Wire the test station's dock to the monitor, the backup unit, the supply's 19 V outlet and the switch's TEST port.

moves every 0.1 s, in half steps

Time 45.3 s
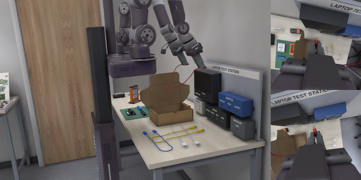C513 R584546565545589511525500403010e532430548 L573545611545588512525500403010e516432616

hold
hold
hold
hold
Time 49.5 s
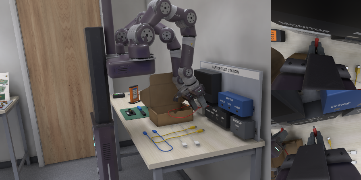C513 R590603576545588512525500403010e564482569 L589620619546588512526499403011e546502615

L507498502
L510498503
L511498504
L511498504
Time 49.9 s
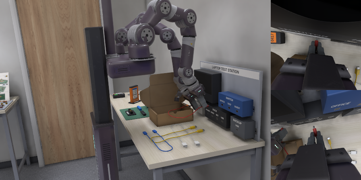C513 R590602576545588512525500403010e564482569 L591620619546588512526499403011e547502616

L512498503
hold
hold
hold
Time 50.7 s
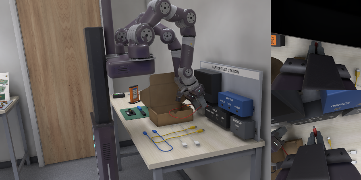C513 R590602576546588512525500403010e564482569 L593620620547587512526499403011e548503617

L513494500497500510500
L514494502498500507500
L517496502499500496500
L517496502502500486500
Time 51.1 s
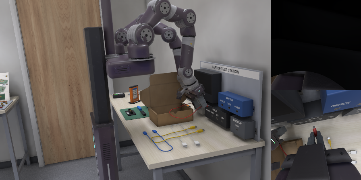C513 R590602576546588512525500403010e564482569 L593620620541591510526499403011e549502618

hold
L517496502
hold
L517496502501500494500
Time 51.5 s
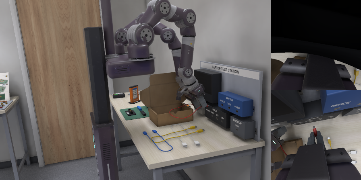C513 R590602576546588512525500403010e564482569 L593620620544589511525499403011e549502617

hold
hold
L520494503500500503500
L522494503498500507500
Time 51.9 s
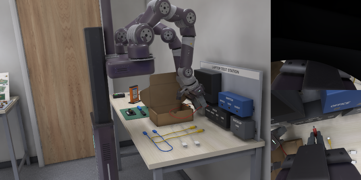C513 R590602576546588512525500403010e564482569 L593620620541591510525499403011e549502618

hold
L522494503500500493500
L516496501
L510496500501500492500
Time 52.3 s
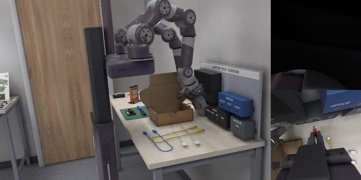C513 R590602576546588512525500403011e564482569 L593620620541591510526499403011e550502618

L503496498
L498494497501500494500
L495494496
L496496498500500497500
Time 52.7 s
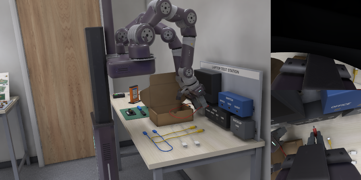C513 R590603576545588512525500403011e564482569 L593620620544589510526498403011e548501617

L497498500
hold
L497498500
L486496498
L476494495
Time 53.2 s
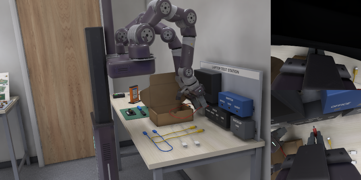C513 R590603576545588512525500403010e564482569 L592620619544589510526499403011e548501617

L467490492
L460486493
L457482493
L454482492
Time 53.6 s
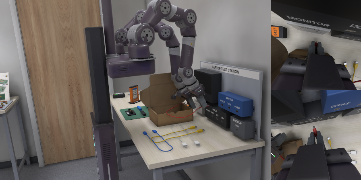C513 R590603576545588512525500403010e564482569 L584617618544589510526498403011e545498615

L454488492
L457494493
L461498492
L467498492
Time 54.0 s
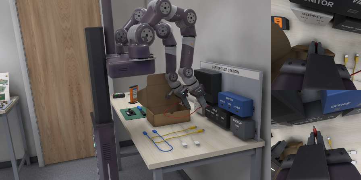C513 R590603576545588512525500403010e564482569 L577615616544589510526498403011e541495612

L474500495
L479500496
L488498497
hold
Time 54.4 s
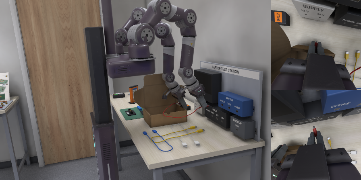C513 R590603576545588512525500403010e564482569 L572615614544589510526498403011e540495611

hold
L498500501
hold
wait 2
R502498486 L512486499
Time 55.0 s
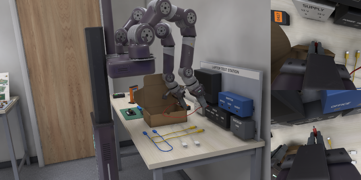C513 R590603575545588512525500403010e564482569 L572616615544589510526498403011e540495611

R504498469 L528474497
R508498454 L543466487
R513498445 L552464476502500499500
R515498436 L551474451
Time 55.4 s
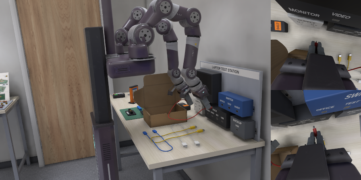C513 R592602567545588512525500403010e568482560 L580609612544589510526499403011e542490610

R514498432 L546486428502500499500
R513498435 L542496413
R511498442 L537504409500502497500
R509498453500502500500 L532518416502502496500
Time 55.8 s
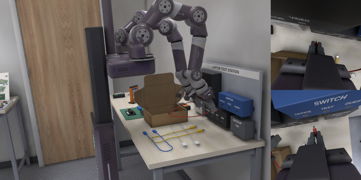C513 R596602552545588512525500403010e571482546 L590609593545589512525500403011e545491598

R508498461 L526532428
R506498471 L515550454
R504498479 L507562480
R502498489 L502560493
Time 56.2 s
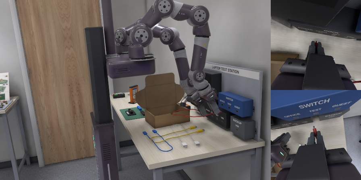C513 R598602545545588512524501403010e572482539 L594620584545588512525501403011e546503590

L500552500
L500540503
L498532504
L497518502
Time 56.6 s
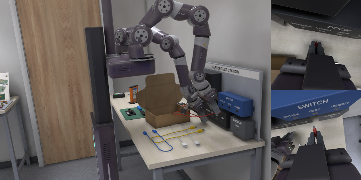C513 R598602545545588512524500403010e572482538 L594629584545588512525500403011e546513590

L497510502
L498506501
L498506501500500500510
hold
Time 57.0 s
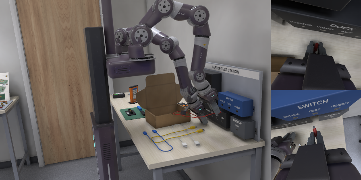C513 R598602545545588512524500403010e572482538 L594630584545588512525500403021e545515590

hold
L498500501
hold
hold
